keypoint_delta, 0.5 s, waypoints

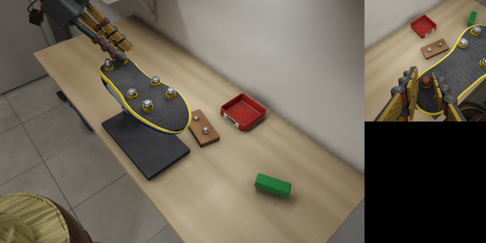R -152 385 564, 59 81 2, 3 0 -100, 26. Camera 632, 0 75 66, 100 1 0

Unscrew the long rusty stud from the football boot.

R500500502502501480498501508
